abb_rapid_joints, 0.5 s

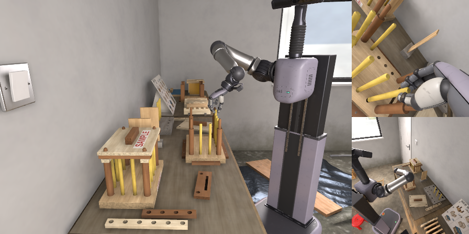R joints 131 46 47 128 73 82 -63, 444 -161 195, -3 -2 -100, 77 -64 -1, 6, tips 13 29 105, 20 48 105, 5 48 106, -8 34 53. Torso joints 808. Base. Camera 1243 582 483, -57 -77 -28, -80 60 -2
MoveAbsJ [131.5,45.5,47.2,128.0,72.8,81.9,-63.0], vmax, fine, tool0;
g_MoveTo 6.2;
Set_thumb [12.5,29.2,104.7];
Set_index [19.6,48.0,105.2];
Set_middle [5.3,47.9,105.7];
Set_ring [-8.4,33.8,53.1];
Set_torso [808.0];
Set_base [0.0,0.0,0.0];

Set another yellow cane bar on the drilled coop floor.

MoveAbsJ [130.5,45.0,46.6,128.1,71.6,81.7,-62.0], vmax, fine, tool0;
g_MoveTo 0.0;
Set_thumb [12.5,32.7,103.8];
Set_index [19.3,46.7,104.8];
Set_middle [5.2,45.9,105.0];
Set_ring [-8.5,33.8,53.0];
Set_base [0.1,-0.3,0.0];
